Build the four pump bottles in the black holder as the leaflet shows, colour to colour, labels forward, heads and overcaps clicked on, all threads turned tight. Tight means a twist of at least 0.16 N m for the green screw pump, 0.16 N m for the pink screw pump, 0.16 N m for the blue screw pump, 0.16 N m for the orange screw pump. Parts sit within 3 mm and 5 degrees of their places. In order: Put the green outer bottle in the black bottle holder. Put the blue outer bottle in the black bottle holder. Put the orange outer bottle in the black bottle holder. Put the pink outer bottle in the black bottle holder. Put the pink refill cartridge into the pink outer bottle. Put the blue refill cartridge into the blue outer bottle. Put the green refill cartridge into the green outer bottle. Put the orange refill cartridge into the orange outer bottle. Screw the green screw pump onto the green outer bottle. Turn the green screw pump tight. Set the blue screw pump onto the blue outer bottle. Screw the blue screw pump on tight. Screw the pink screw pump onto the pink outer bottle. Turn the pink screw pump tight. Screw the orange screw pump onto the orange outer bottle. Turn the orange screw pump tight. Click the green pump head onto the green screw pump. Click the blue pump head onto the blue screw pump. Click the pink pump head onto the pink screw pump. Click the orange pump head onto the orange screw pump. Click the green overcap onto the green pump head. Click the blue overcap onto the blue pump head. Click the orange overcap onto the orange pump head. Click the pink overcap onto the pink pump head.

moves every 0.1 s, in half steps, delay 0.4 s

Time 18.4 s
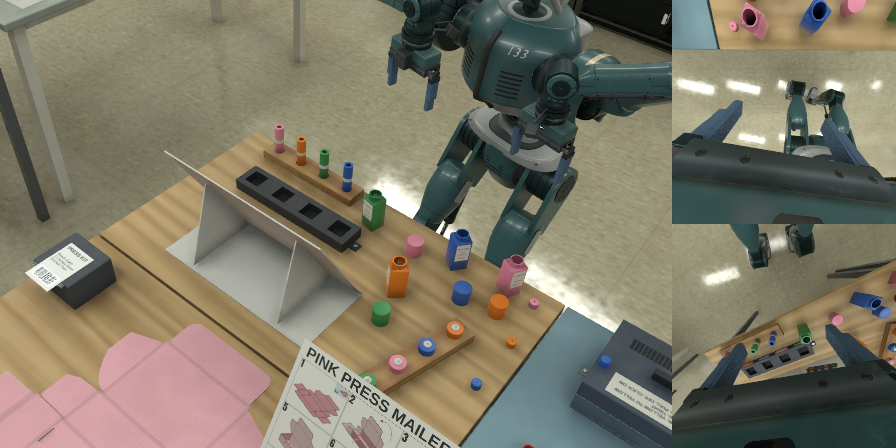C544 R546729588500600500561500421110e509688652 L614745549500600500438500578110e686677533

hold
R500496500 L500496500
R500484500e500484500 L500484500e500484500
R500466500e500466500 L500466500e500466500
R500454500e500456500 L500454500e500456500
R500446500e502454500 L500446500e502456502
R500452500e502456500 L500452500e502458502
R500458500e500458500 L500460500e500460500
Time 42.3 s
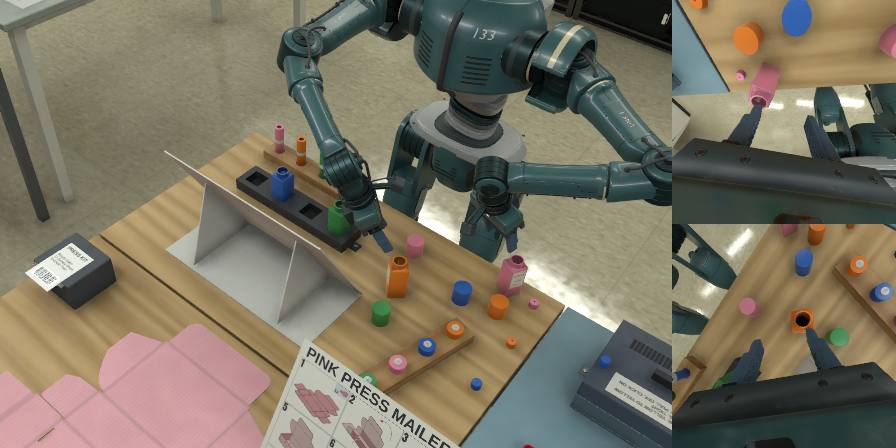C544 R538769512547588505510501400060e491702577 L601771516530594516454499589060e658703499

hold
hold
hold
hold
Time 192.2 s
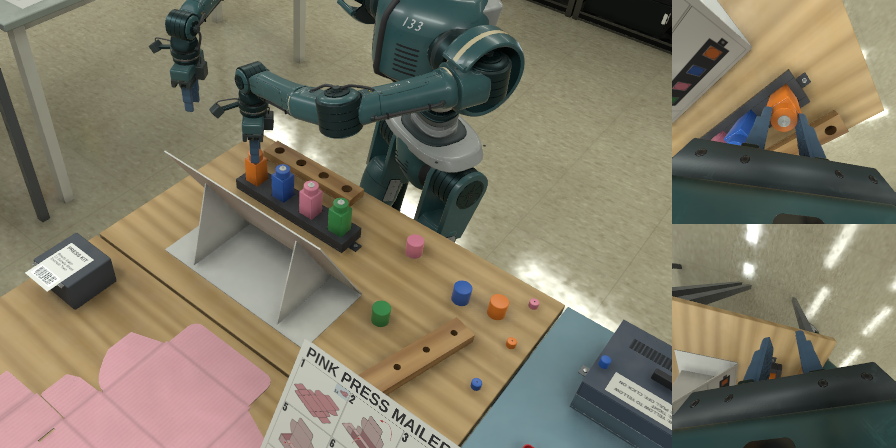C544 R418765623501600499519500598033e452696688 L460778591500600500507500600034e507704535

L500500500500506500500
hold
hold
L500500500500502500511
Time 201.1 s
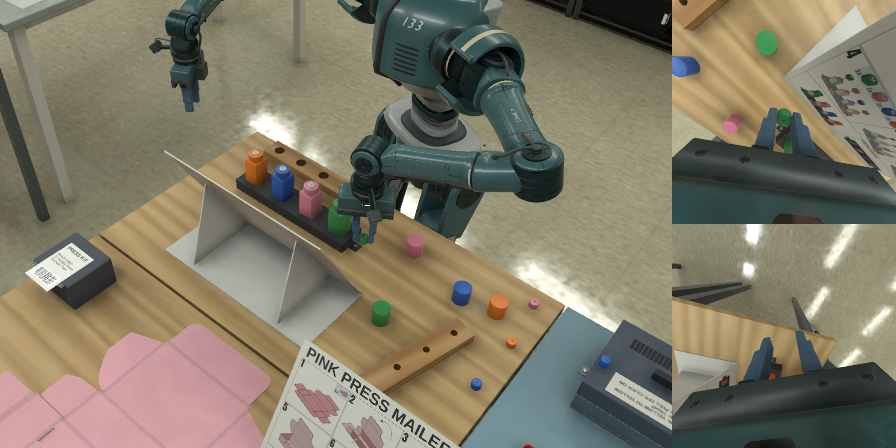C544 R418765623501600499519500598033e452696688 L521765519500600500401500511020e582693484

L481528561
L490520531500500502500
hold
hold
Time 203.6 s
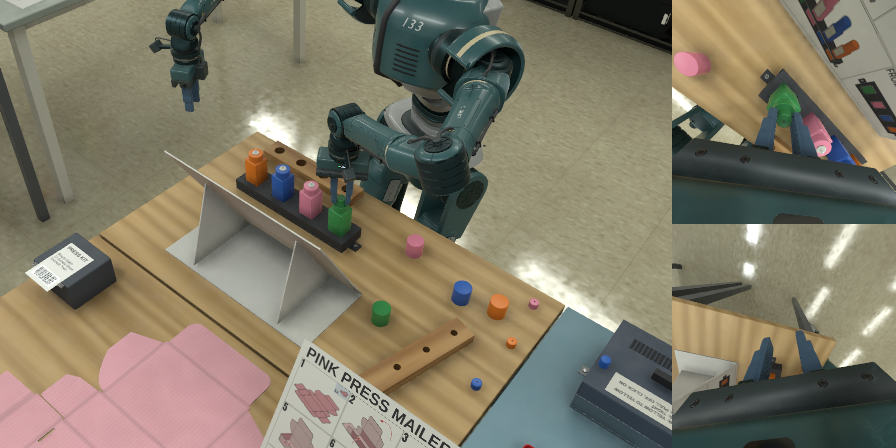C544 R418765624501600499519500598033e452696688 L512774550500600500401500511020e551697489

hold
hold
hold
L500508500
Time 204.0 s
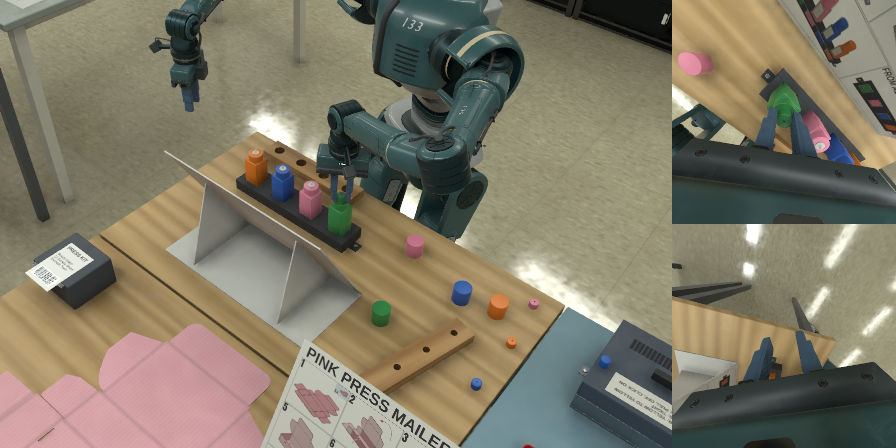C544 R417765623501600499519500598033e452696688 L512772549500600500401500511020e551696489

L500516500500500500512
L500512500
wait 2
L502498500500500500505
L502478498
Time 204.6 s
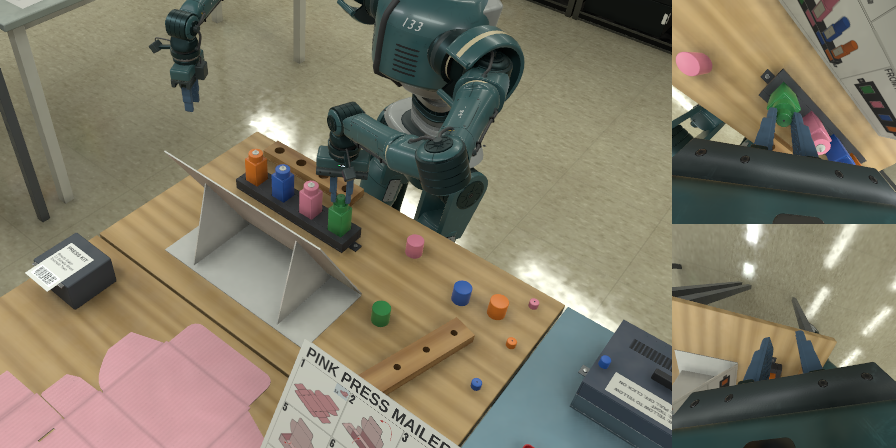C544 R417765623501600499519500598033e452696688 L512774549500600500401500511030e551697489

L507458490
L528460459e563472479
L550476425e609480471
L565492405
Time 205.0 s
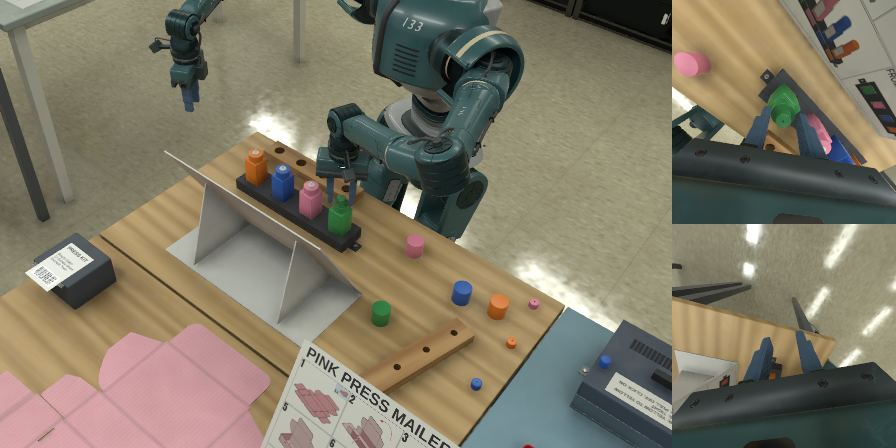C544 R417765624501600499519500598033e452696688 L512774549500600500401500511037e551696489

L571502398502500498500
L571510398
L569514398
L569518398
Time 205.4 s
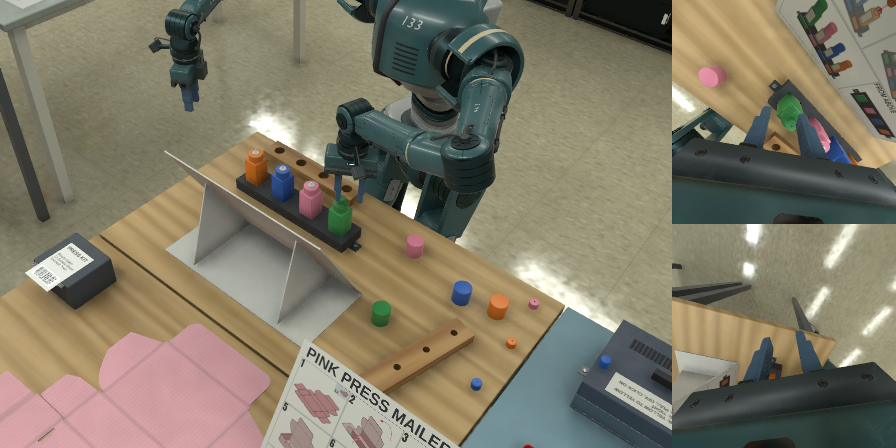C544 R417765624501600499519500598033e452696688 L519766538499600500401499511037e573693484

L569520398
L569522398
L569524398
L567526401500500498500e564516541
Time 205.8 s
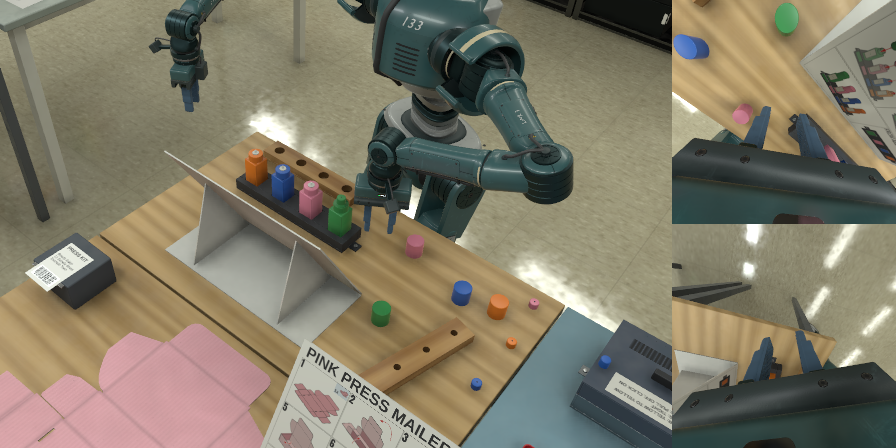C544 R418765624501600499519500598033e452696688 L534769516499600501401499511037e605697488

L567526401e550516534
L567528403
L567532405
L565536403
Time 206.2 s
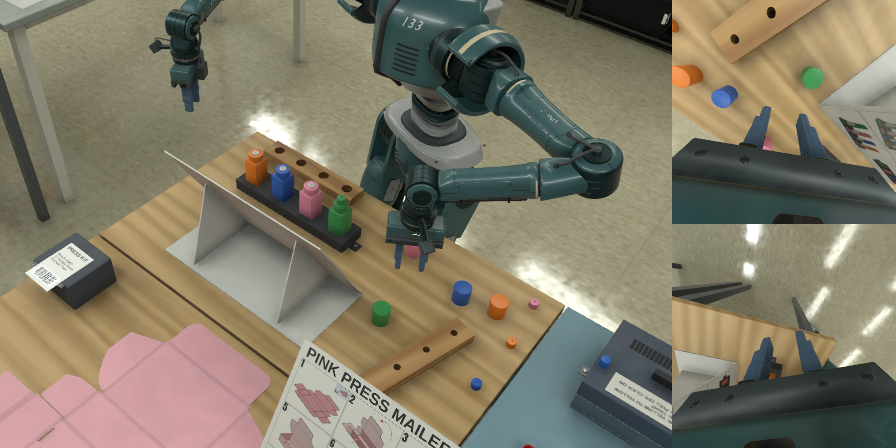C544 R418765624501600499519500598033e452696688 L547773497499600500401499511037e620700495

L563540403
L561546407
L556550413e479500485
L541552436
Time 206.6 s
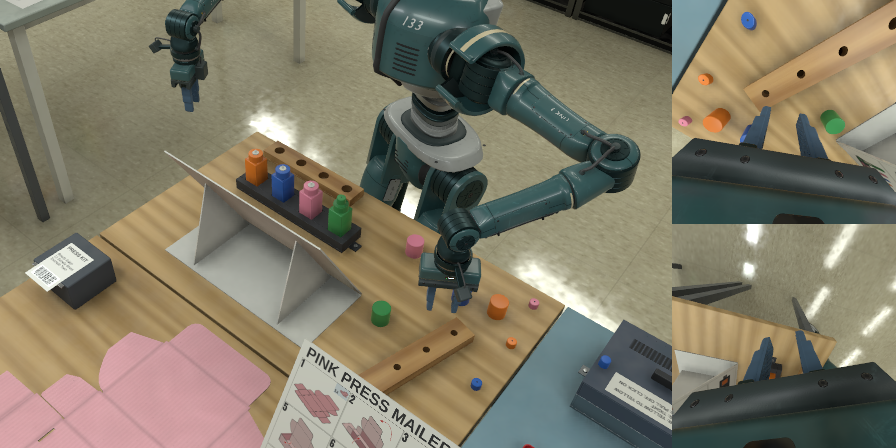C544 R418765624501600499519500598033e452696688 L562779475500600501401500511037e629702501

L524546459
L511528481
hold
hold
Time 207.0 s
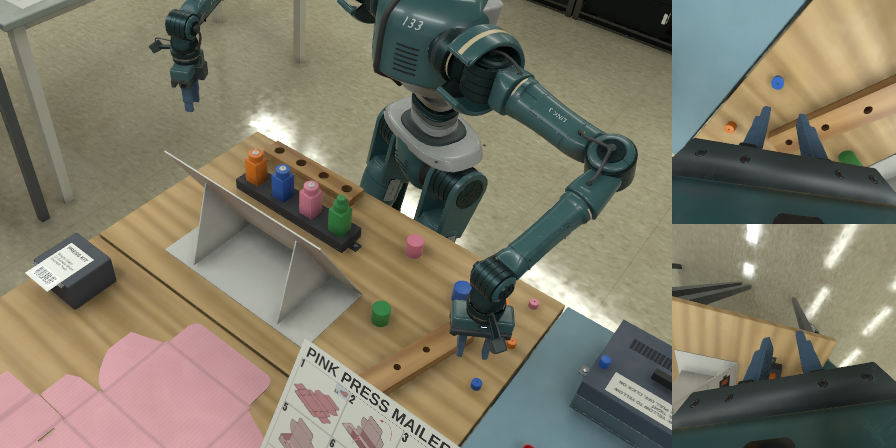C544 R418765624501600499519500598033e452696688 L576789455500600500401500510037e627701499

L500500500
hold
hold
hold
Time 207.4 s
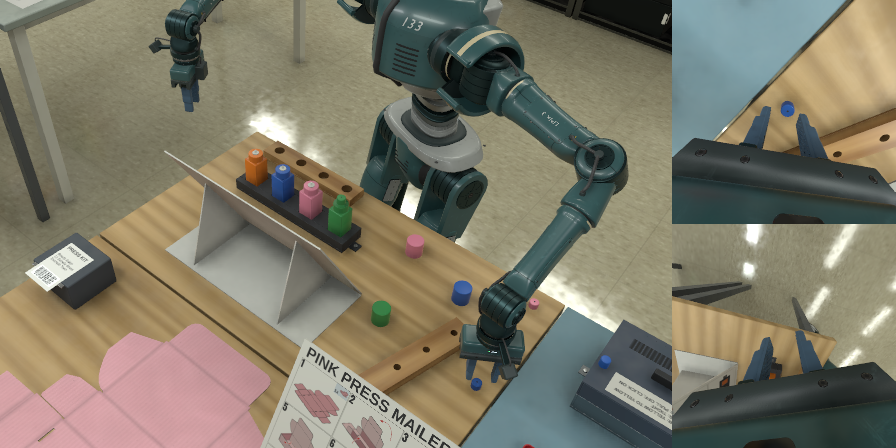C544 R418765623501600499519500598033e452696688 L579796450500600500401500511037e623701496

hold
hold
L500500502
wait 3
L494508498
L490516499
L494522498
L498524500
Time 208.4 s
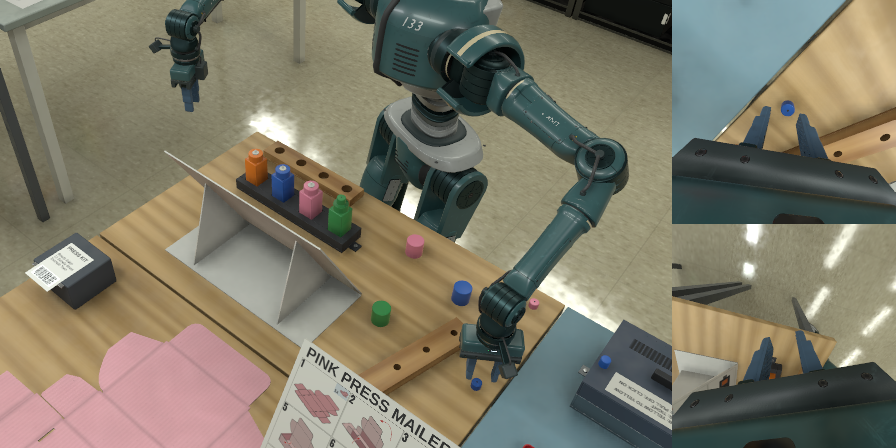C544 R418765624501600499519500598033e452696688 L579796450500600500401501511037e623701496

L500520500
L500512500
hold
L500502500
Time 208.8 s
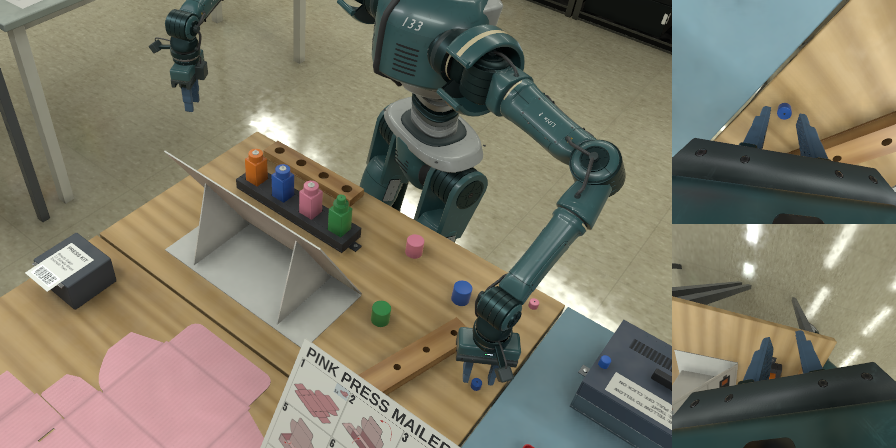C544 R417765623501600499519500598033e452696688 L578799450501600500401501511037e619701494

L500500500500500500463
L500500500
hold
hold
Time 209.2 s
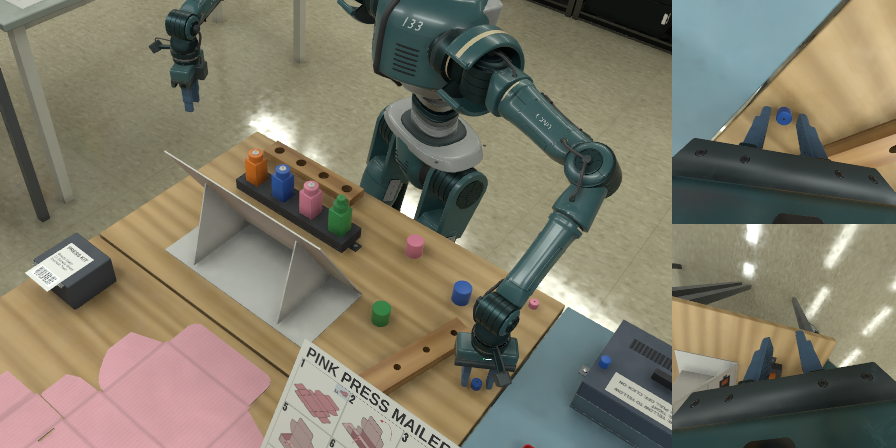C544 R418765623501600499519500598033e452696688 L578802450501600500401501510037e618701493

hold
hold
hold
hold
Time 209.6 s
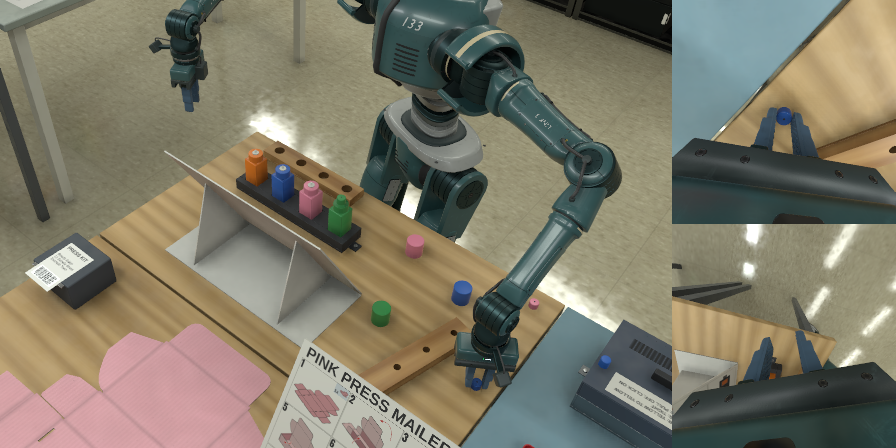C544 R418765624501600499519500598033e452696688 L578802450500600500401500510020e618701493

L494474506
L487450519
L468438544
L447440569
L434448581
L430458590
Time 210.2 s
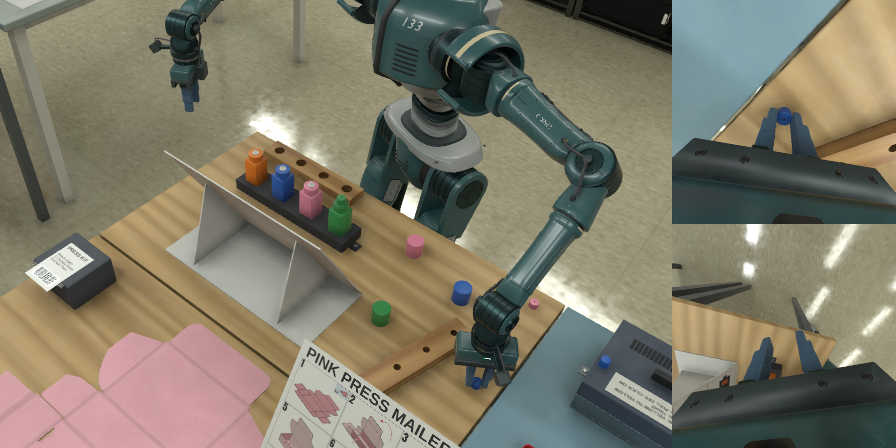C544 R417765623501600500519500598033e452696688 L577798451500600500401500511020e622701496

L428466592
L428470592
L427472594
L427474594
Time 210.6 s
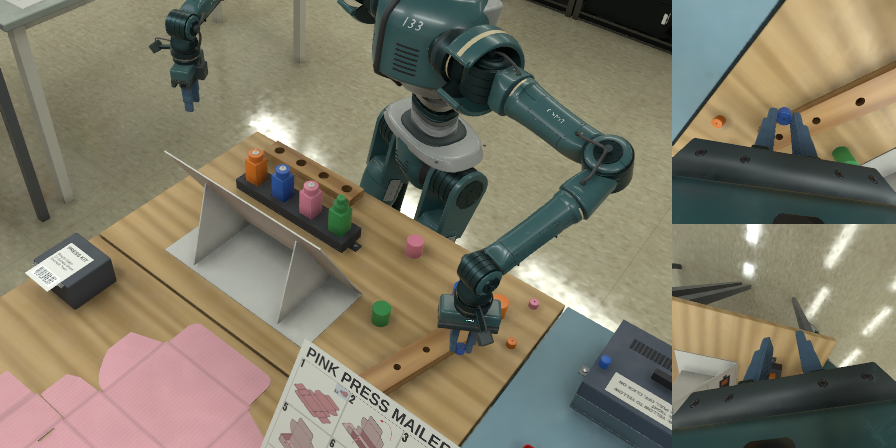C544 R418765624501600499519500598033e452696688 L567787463500600499401500511020e626700498

L426478592
L426480592
L425480594500500500500
Re502500500 L425482596e398492467
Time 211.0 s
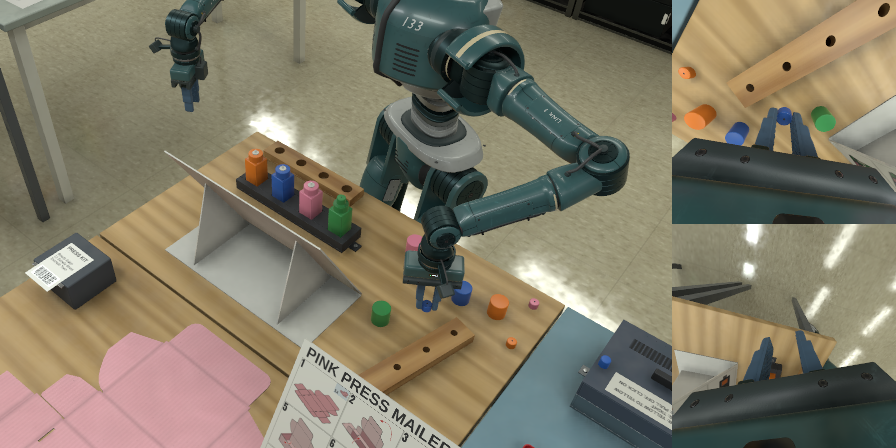C544 R418765623501600499519500598033e452696688 L552780484500600500401500511020e621699495

L425482596500500502500e386490472
L425482594e381490482
L427484594e375494492
L425484596e364492507
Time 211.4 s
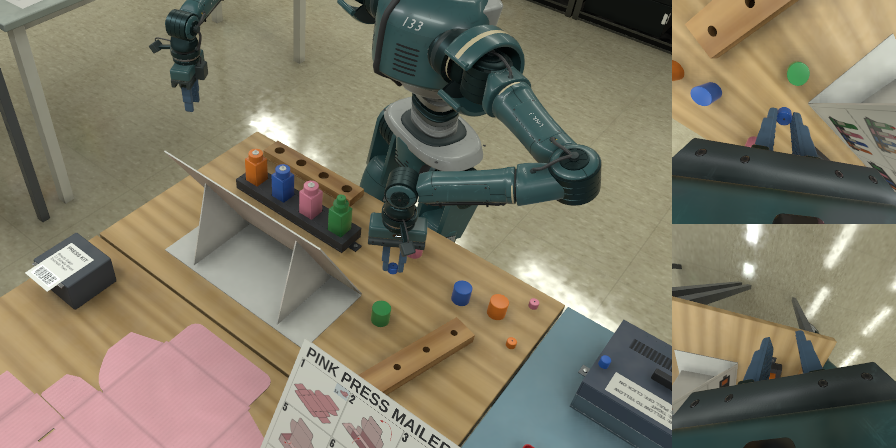C544 R418765623501600500519500598033e452696688 L536775504501600500401501511020e605699488

L425488596
L425486594
L425488596
L425488596500500502500
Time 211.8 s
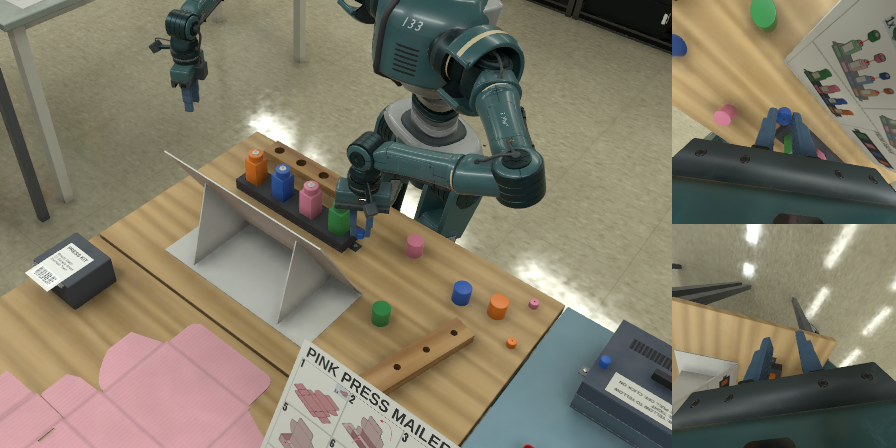C544 R418765624501600500519500598033e452697689 L519771525500600500401500511020e579697483

L425490598e387498562
L427492598e396498573
L427494596e408500575
L430498588
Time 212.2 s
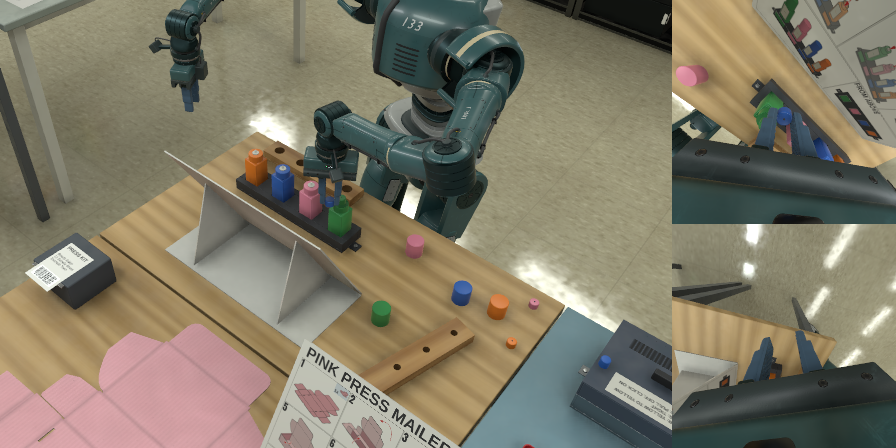C544 R418765623501600500519500598033e452697689 L501768548501600500401501511020e544697493

L443502571
L462510550
L479508525
hold
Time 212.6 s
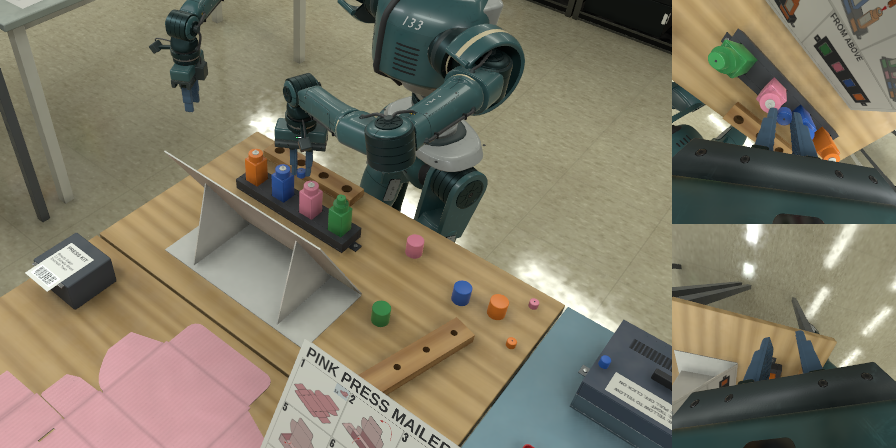C544 R417765624501600500519500598033e452696688 L485767569501600500401501511020e522697509

hold
hold
hold
hold
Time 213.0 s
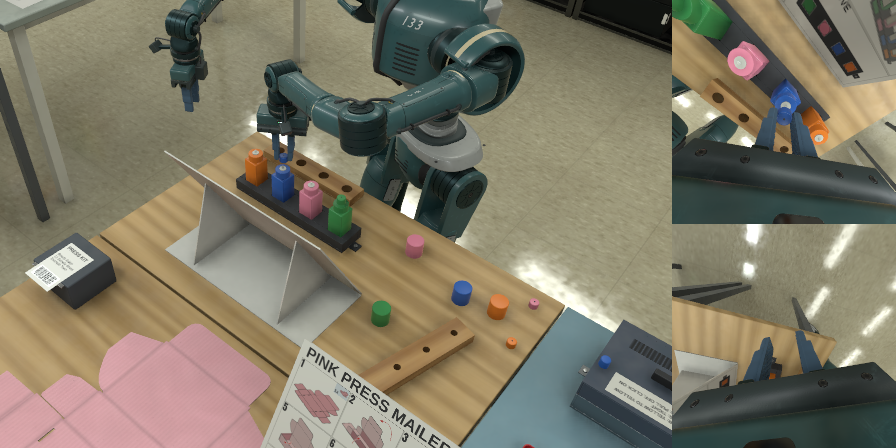C544 R417765624501600499519500598033e452696688 L478768578500600500401500511020e517698516

hold
hold
hold
L500500498
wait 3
L500506498
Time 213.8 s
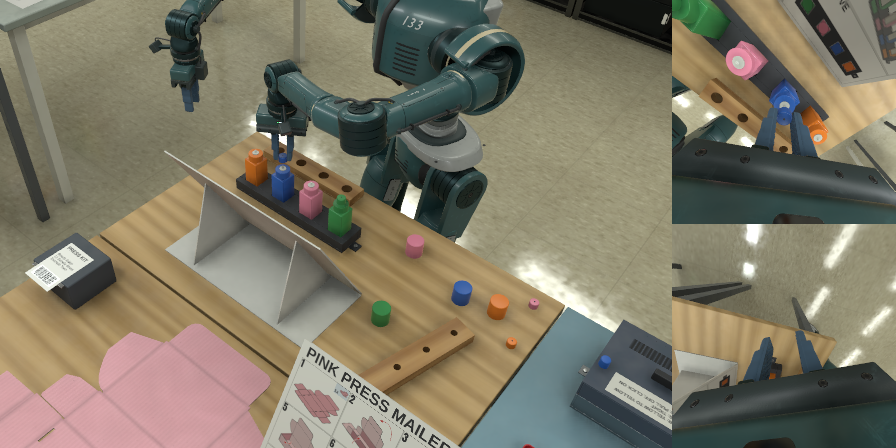C544 R418765624501600499519500598033e452696688 L478768578500600500401500511020e517698515

L500512496
L500516498
L500516500
L500516500
L500516500
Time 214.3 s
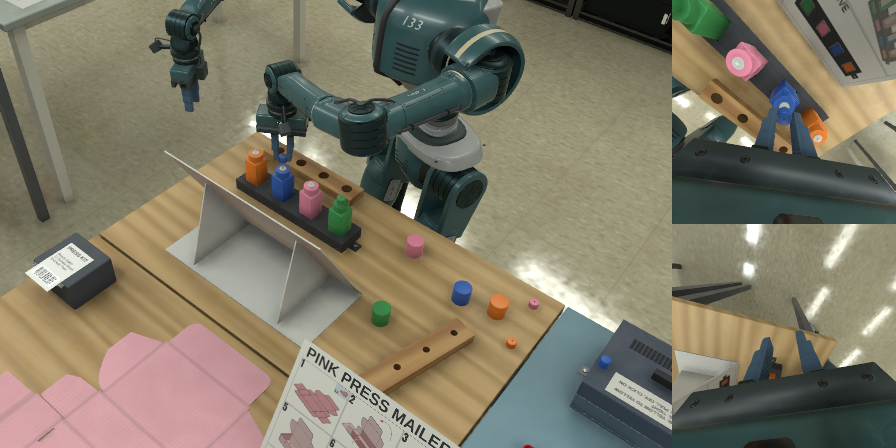C544 R418765624501600499519500598033e452696688 L478769577500600500401500511020e517699515

L500518500
L500524498
L500524498
L500518498
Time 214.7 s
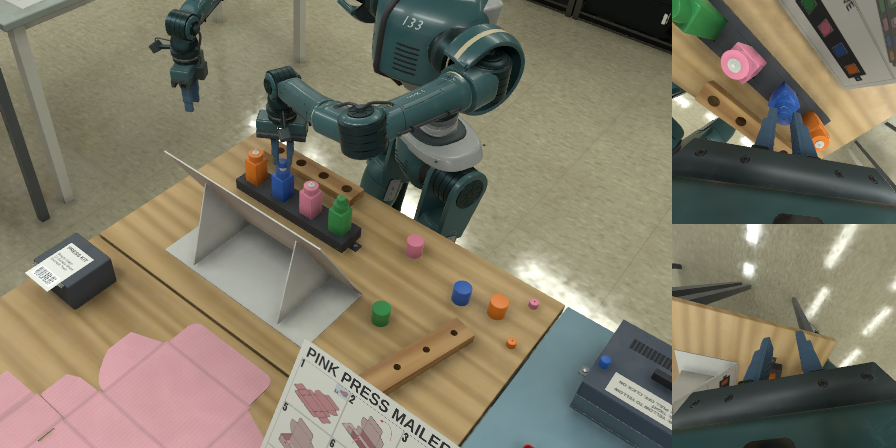C544 R418765624501600499519500598033e452696688 L478772577500600500401500511020e517701515

L500500498
L500488498
L500484500
hold
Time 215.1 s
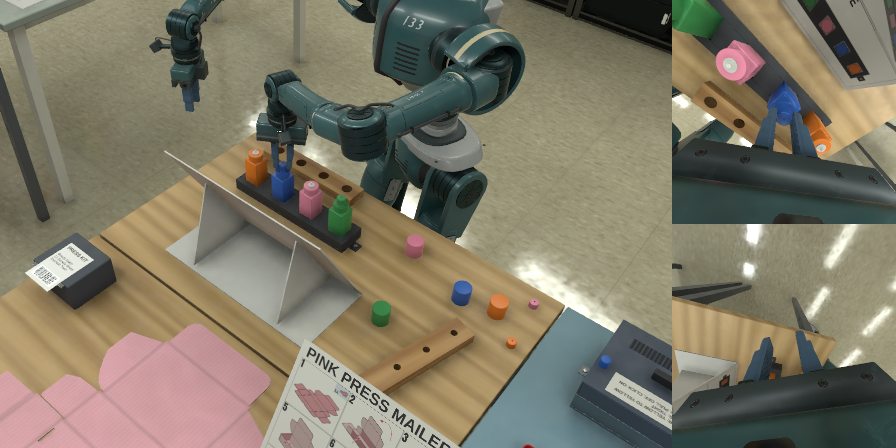C544 R418765624501600499519500598033e452696688 L477774577500600500401500511020e517702516

hold
hold
hold
hold
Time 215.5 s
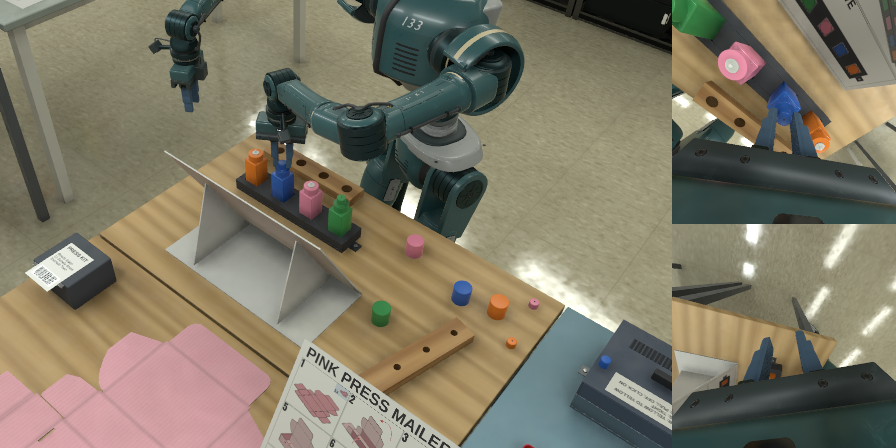C544 R417765623501600499519500598033e452697688 L477772577500600500401500511020e517701515

hold
L500508500
L500514500500500500512
L500510500
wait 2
L500498500
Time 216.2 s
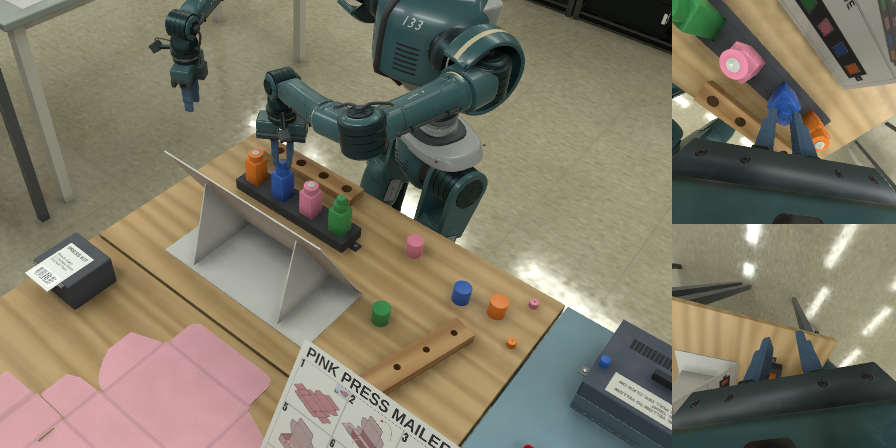C544 R418765624501600499519500598033e452696688 L478772577500600500401500511020e517701516

L500480500
L500458500
L500448500
L502452500
L500470500
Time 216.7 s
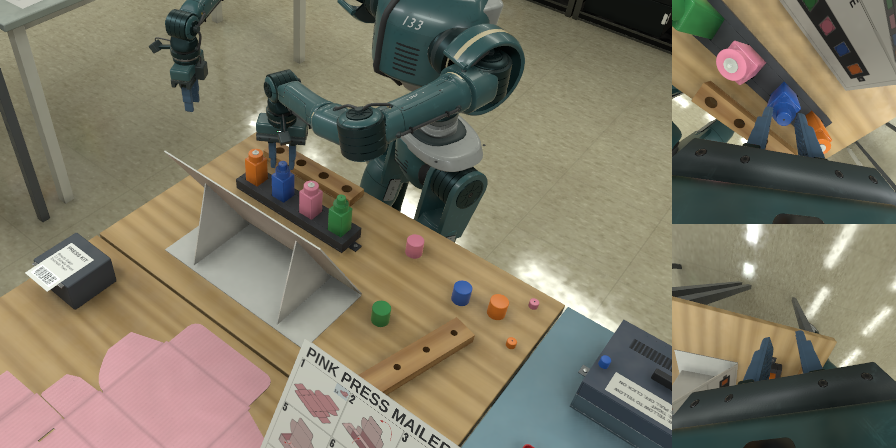C544 R417765624501600499519500598033e452696688 L478773577500600500401500511032e517701516

L500490500
hold
hold
B498499504
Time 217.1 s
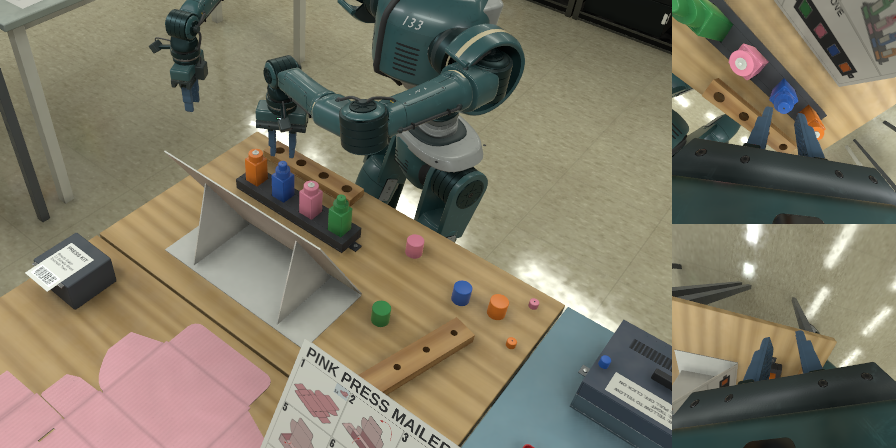C544 R418765624501600499519500598033e452696688 L478763577500600500401500511032e518696515

B495495516
B490489533
B485483548
B482479559
B480476566
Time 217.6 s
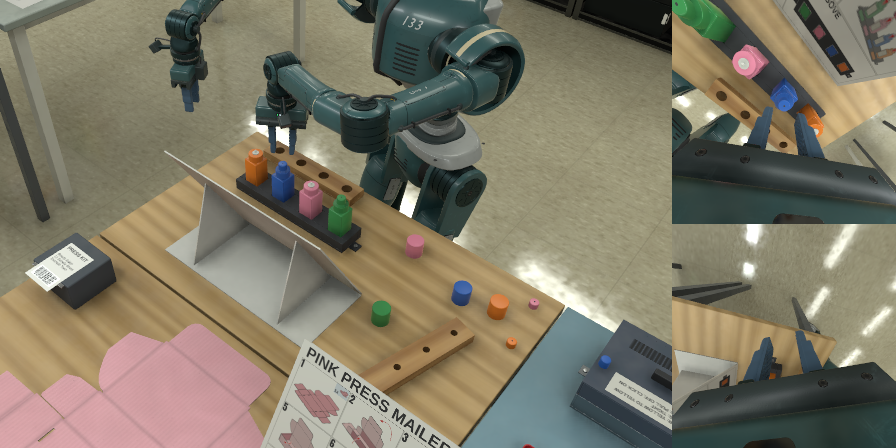C544 R418765623501600499519500598033e452696688 L478763577500600500401500510032e518696515

B480476567
B481478564
B483481556
B487485544
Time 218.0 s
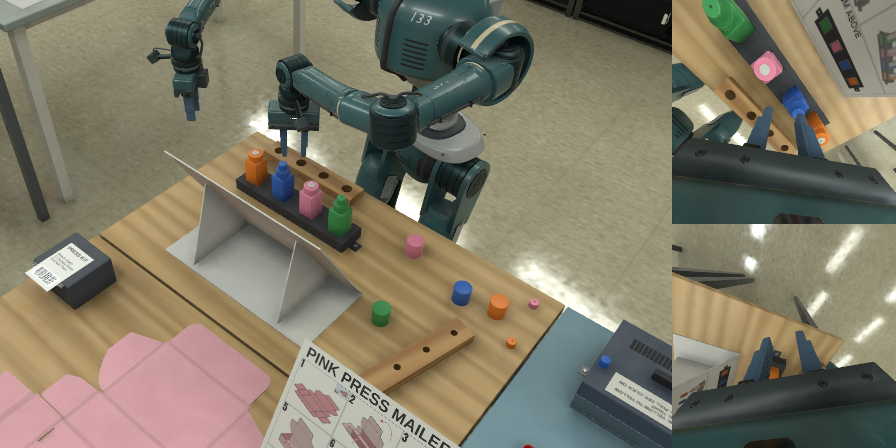C544 R420765610501600500503500600033e442696679 L487763574500600500400500494032e540696520

B491490528
B496496512
hold
hold
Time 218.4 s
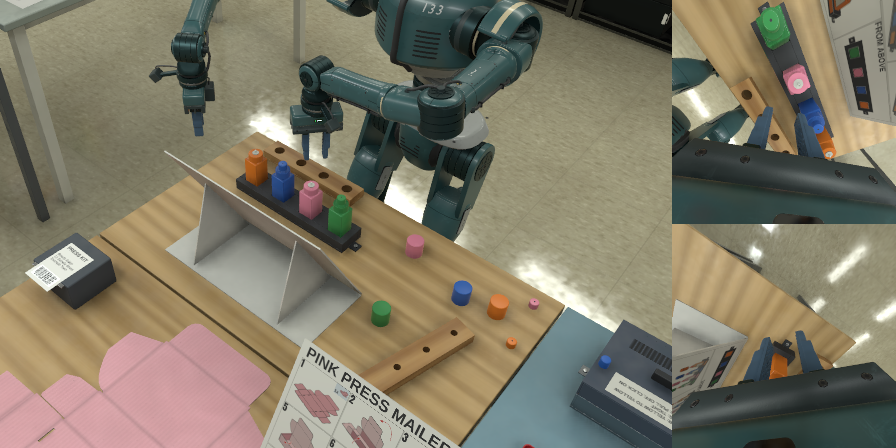C544 R426765596501600500485500599033e436696668 L498763573500600500403500476032e559696529

hold
hold
hold
L523504485500500500505
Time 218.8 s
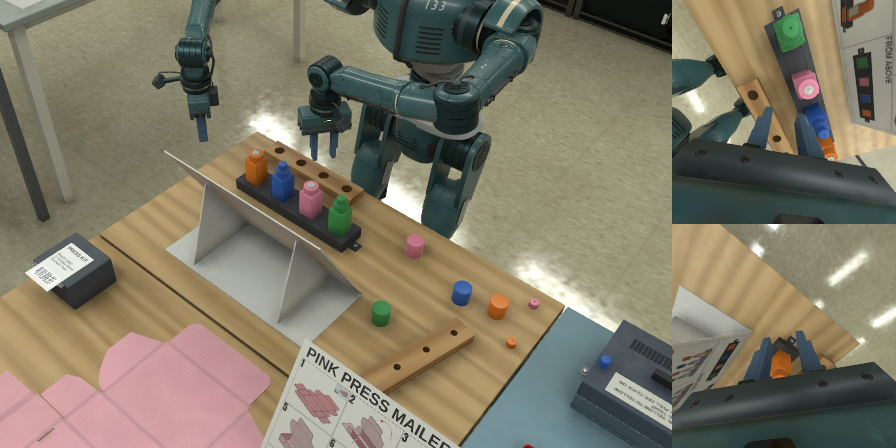C544 R428765594501600500481500598033e435696667 L501763573500600500404500473032e561696530

L549510470
L576514452
L591516443
L599516439
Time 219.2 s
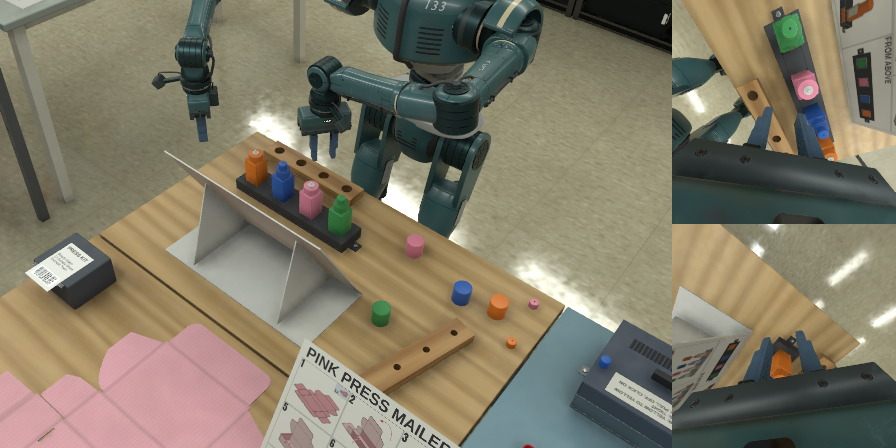C544 R427765594501600500481500598033e435696667 L501763573500600500404500473032e561696530

L601516439
L601516439
L603516437
L601518437e622498504
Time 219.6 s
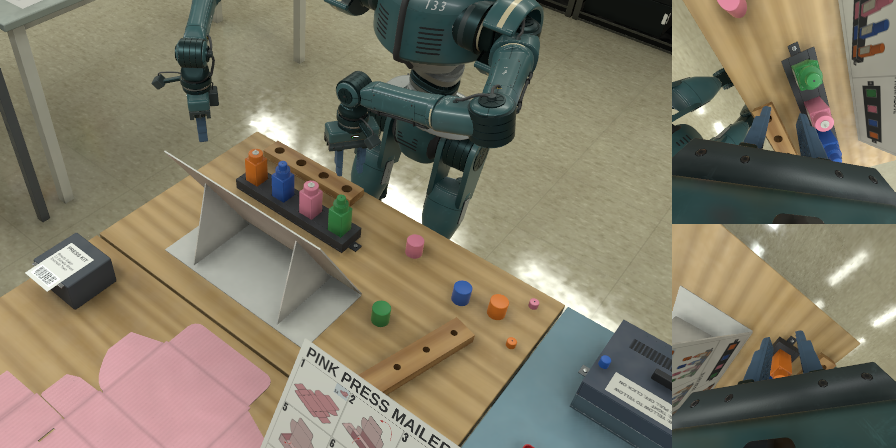C544 R428765594501600500481500598033e435696667 L518766562499600500404500473037e577696523

L601518437e623498516
L601518439e623500526
L603518439500500498500
L601518439
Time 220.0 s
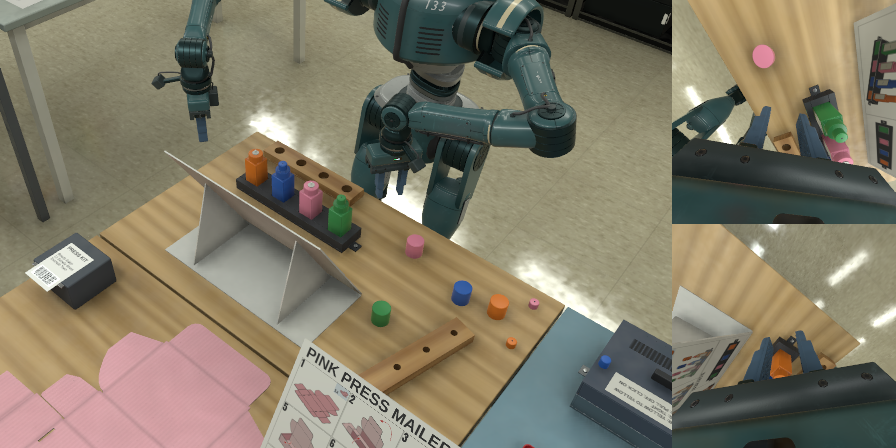C544 R428765594501600500481500598033e435696667 L540769549499600500404499473037e604698519

L601520439
L601522439
L601524439
L601526439
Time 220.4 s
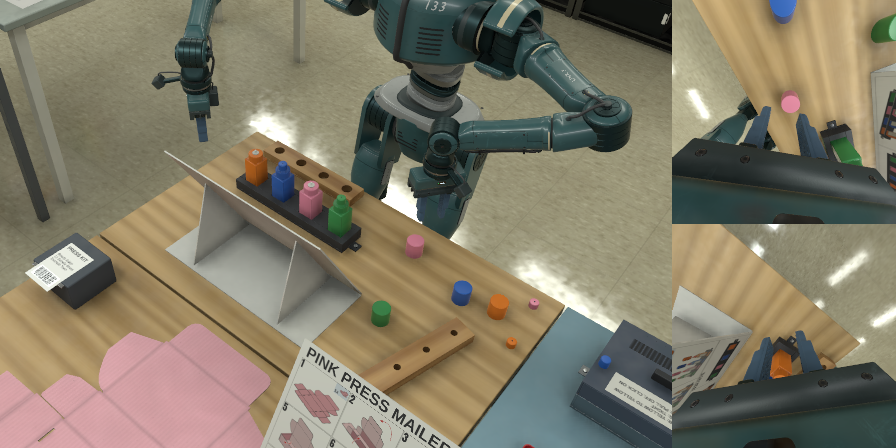C544 R428765594501600500481500598033e435697667 L565773534499600500404499473037e637698528

L599528441502500500500
L597530441
L597536441
L593544443
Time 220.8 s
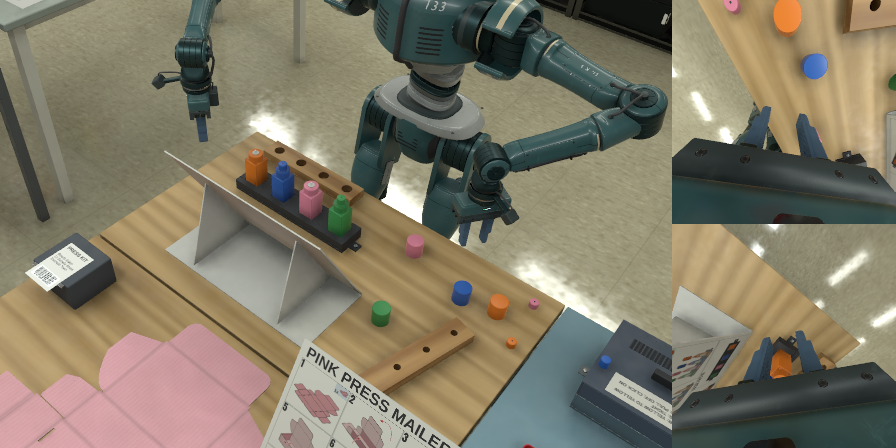C544 R428765594501600500481500598033e435697667 L584778522500600500404500473037e652699537

L585550448
L562550461
L537546478
L514528491
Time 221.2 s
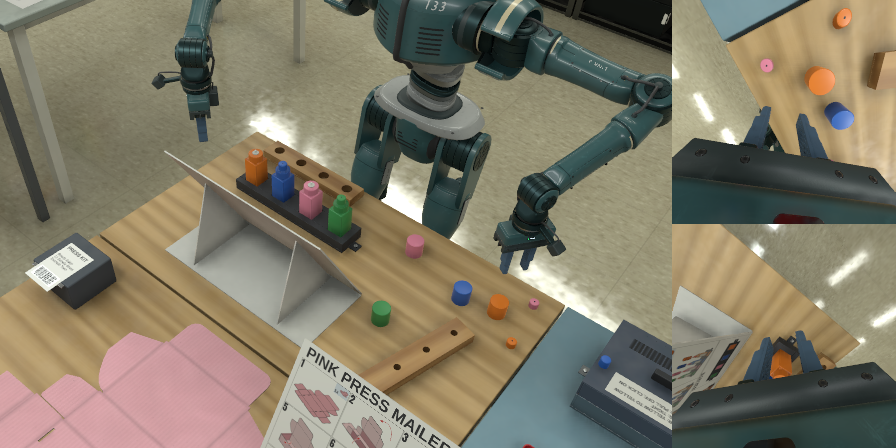C544 R428765594501600500481500598033e435697667 L606785509499600501404500473037e662699547

hold
L500500500
hold
hold
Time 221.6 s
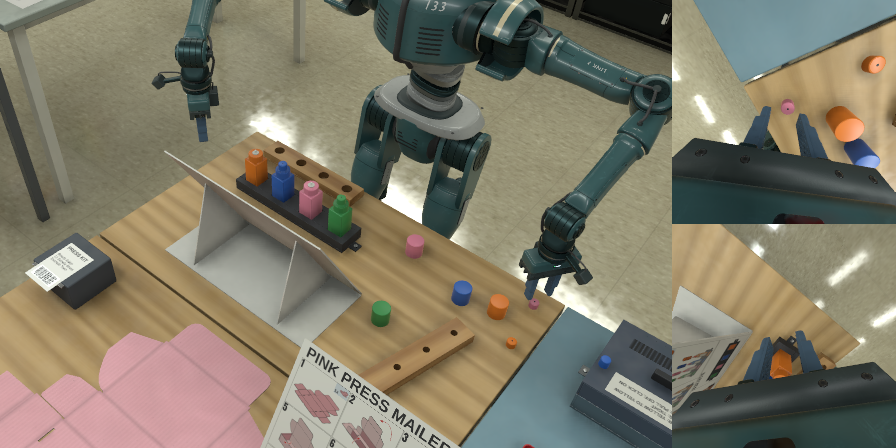C544 R428765594501600500481500598033e435697667 L618796502500600500404500473037e661699547

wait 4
L498500500
hold
hold
hold
L494508498
L490516497
L492522496
L498524498
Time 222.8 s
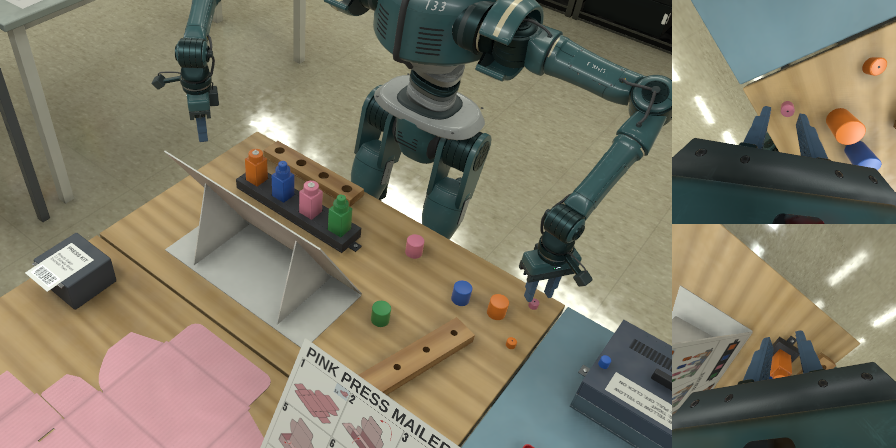C544 R428765594501600500481500598033e435697667 L617796502500600500404500473037e661699547

L500518500
L500512500
hold
hold
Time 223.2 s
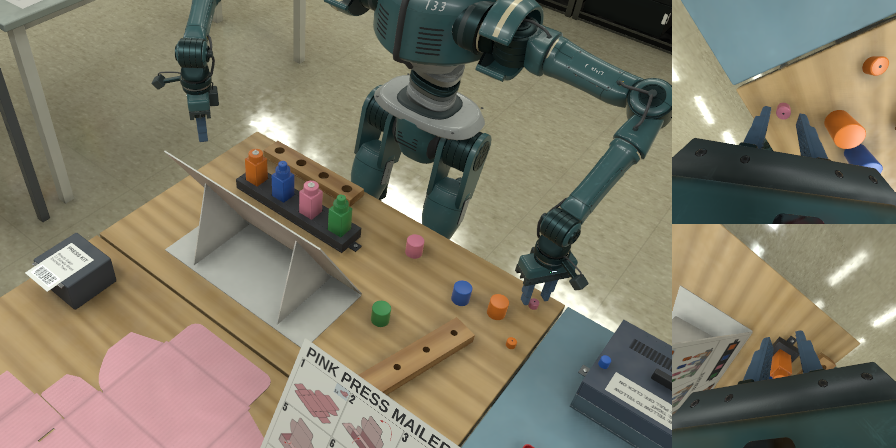C544 R427765594501600500481500598033e435697667 L616800502500600500404500473037e659700544

L500500500500500500463
hold
hold
hold
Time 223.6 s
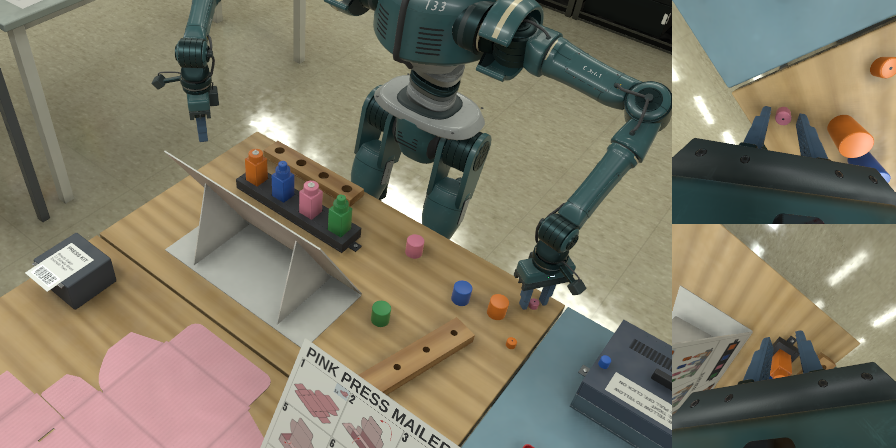C544 R428765594501600500481500598033e435697667 L616802502500600500404500473037e658701543

hold
hold
hold
hold
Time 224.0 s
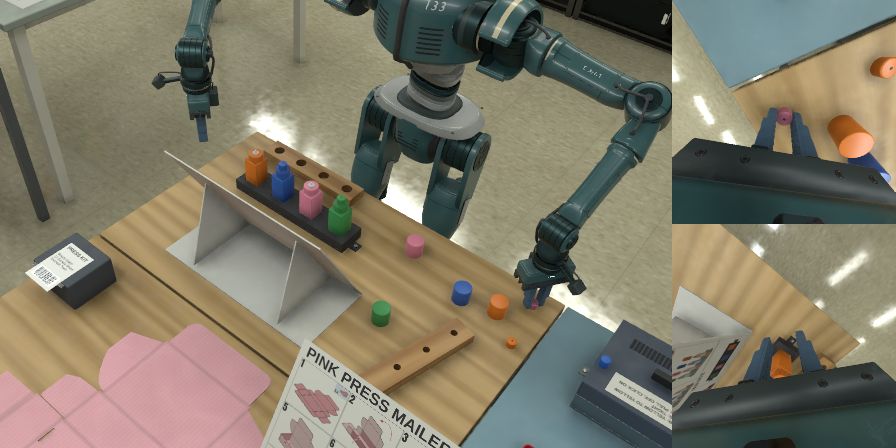C544 R428765594501600500481500598033e435697667 L616802502500600500404500473020e658701543

L494472504
L481446511
L453434528
L426436544
L411444555
L405454559
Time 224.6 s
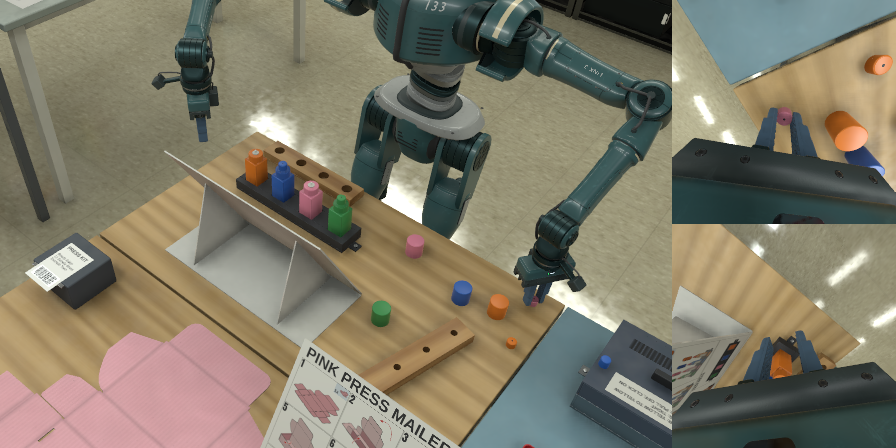C544 R428765594501600500481500598033e435697667 L614796503500600500404500473020e660700545

L401460561500500500500e466500462
L399466563e452496452
L399470563500500500500e437494445
L397474563e423496442
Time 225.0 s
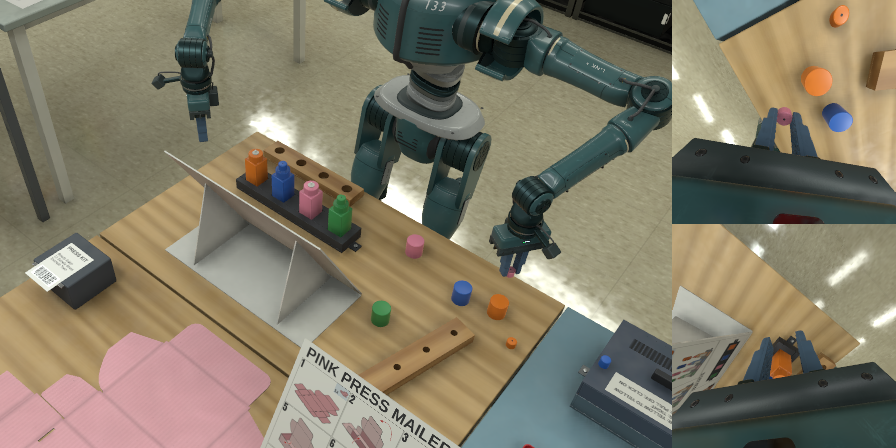C544 R428765594501600500481500598033e435697667 L596784514500600500404500473020e658699544

L397476563e411494442
L397476563e399492445
L395478561
L393480561
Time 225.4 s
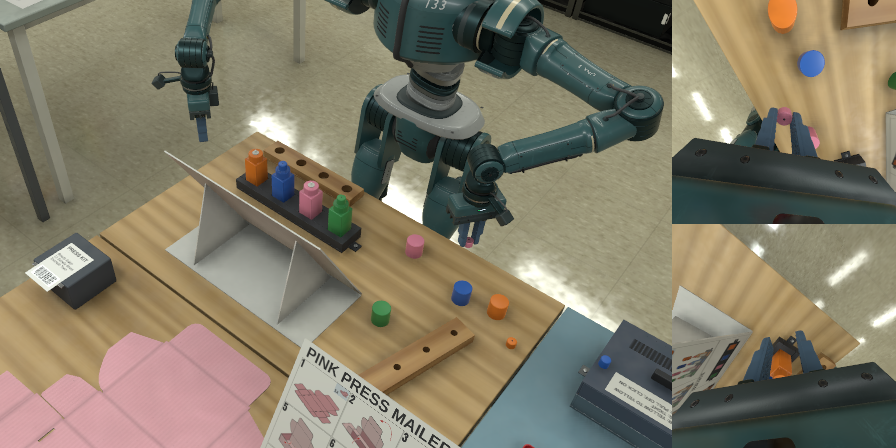C544 R428765594501600500481500598033e435696667 L577777526500600500404500473020e649699535

L391482562500500502500
L391482558
L389484556e368494497
L389486554
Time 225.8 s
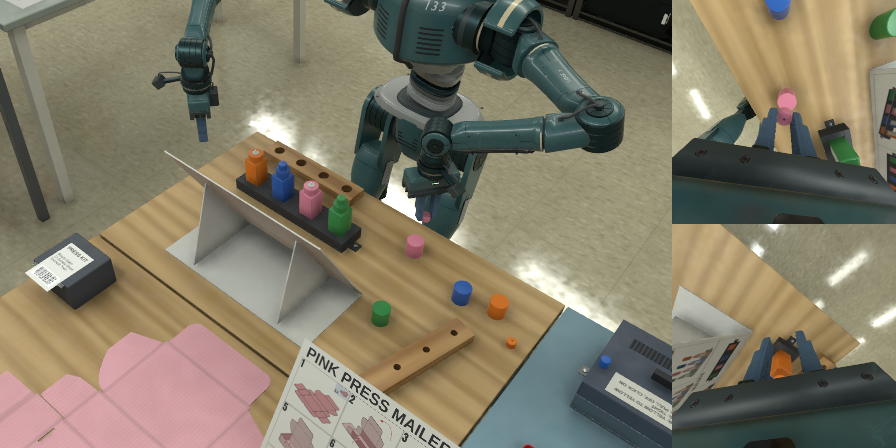C544 R428765594501600500481500598033e435697667 L551772541501600500404501473020e620697521

L386486550
L386488548
L388490540
L390494536
